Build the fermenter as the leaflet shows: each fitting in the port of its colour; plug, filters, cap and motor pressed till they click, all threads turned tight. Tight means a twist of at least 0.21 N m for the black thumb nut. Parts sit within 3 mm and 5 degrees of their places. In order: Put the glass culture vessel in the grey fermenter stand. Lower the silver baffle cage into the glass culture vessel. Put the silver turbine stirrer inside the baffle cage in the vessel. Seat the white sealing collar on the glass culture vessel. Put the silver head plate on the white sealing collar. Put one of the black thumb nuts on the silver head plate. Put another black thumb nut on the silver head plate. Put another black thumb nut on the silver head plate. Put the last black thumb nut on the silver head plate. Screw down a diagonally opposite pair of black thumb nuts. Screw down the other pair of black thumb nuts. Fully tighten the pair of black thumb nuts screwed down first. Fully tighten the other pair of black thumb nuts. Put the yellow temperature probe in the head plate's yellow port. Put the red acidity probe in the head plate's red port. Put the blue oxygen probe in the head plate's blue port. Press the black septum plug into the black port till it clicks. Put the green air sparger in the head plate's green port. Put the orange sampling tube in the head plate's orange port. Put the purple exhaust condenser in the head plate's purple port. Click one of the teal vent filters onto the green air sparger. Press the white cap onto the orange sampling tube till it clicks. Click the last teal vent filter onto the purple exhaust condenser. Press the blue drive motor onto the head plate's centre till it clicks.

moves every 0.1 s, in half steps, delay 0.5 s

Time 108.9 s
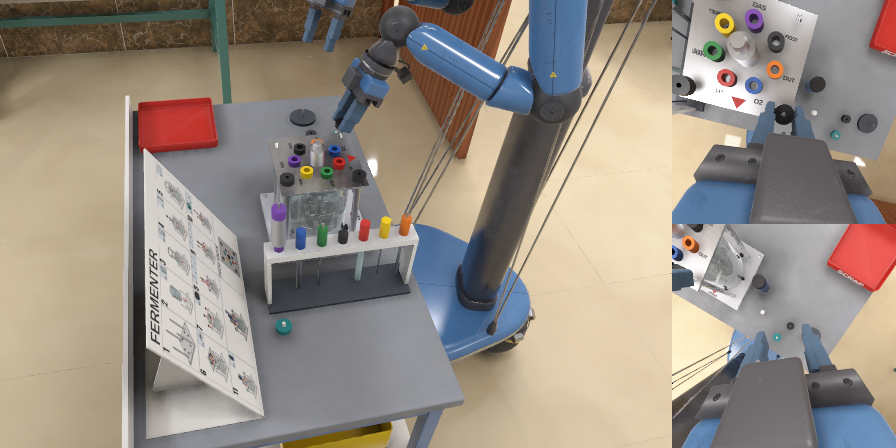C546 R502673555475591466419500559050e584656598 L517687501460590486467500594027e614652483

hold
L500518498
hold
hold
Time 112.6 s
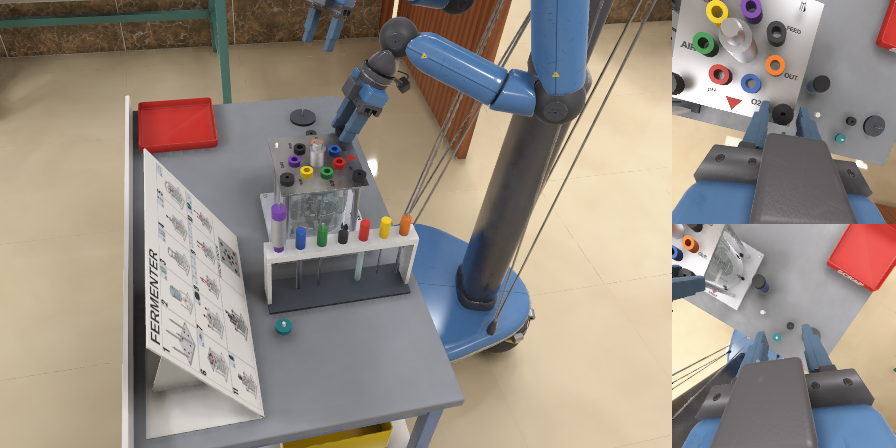C546 R502673555475591466419500559050e584656598 L517693501459590485467501594040e615651483

R488550587509534489500 L464476480500534500500
R488548587511534489500 L461480475500536500500
R490548585510532487500 L459482473498536500500
R490546585508532487500 L459486471498534500500
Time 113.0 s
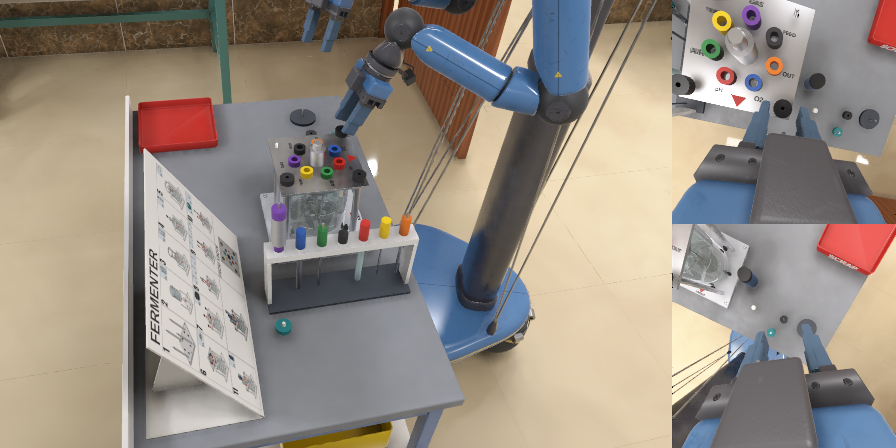C546 R501678564475593472426500568050e586656599 L518687501458590488473500596040e617651483

R490546585508532487500 L461488471500534500500
R492548586508532487500 L461488473500534500500
R490548585506534487500 L459490473498534500500
R490548585506534487500 L459492473498536500500
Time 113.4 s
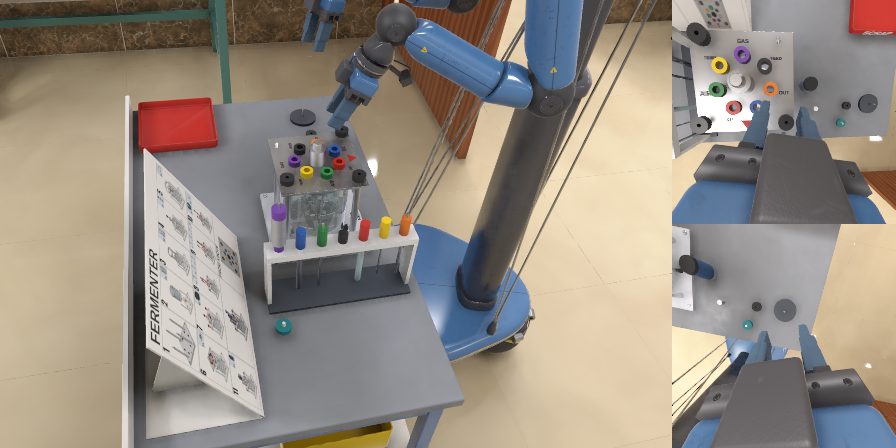C546 R499689583478596485446501584042e588656600 L511681497457590500498500600040e612653491

R493546582506532487500 L461494471500536498500
R493540576504528486500 L461494471500534498500
R492534566501524488500 L461494471500534500500
R494526550501520492500 L465494474500530500500
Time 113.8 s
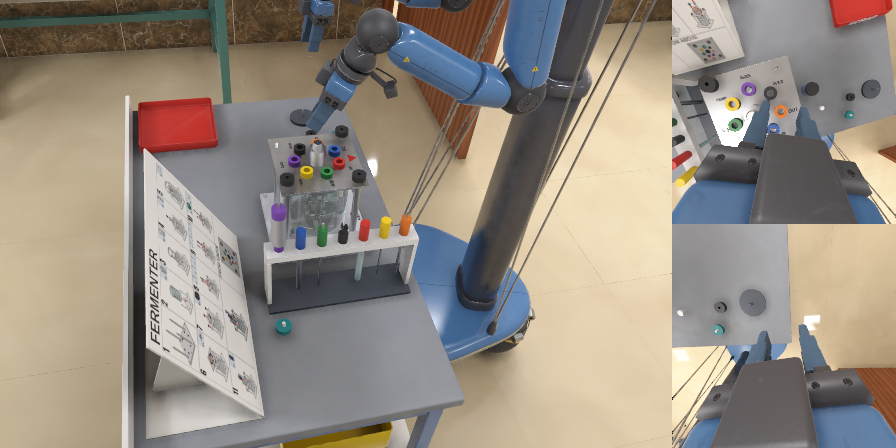C546 R496701605487599495471501596042e582656602 L501678490459590512528500596040e596656495

R498518534502514496500 L471494476498526500500
R500508516502506498500 L480496484498520500500
L487498488500514500500
R500498500500500500500 L493498493
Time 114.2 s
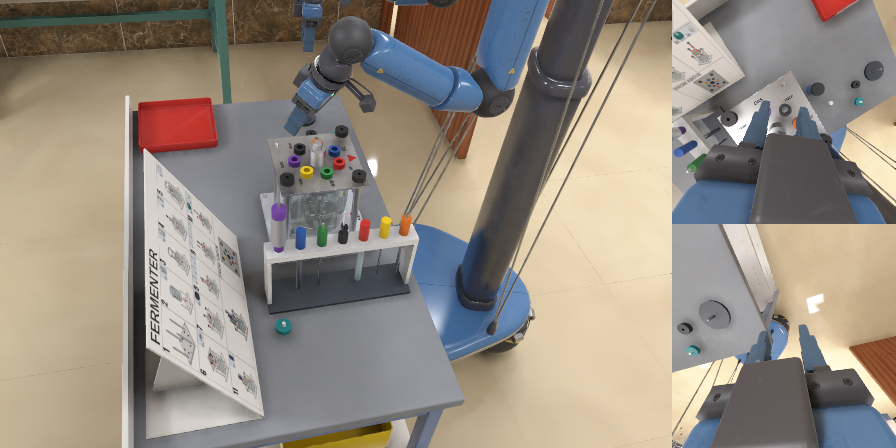C546 R495710621495600499492501600042e576655604 L493676484464591521550500587040e584656492

hold
R500500500
hold
hold
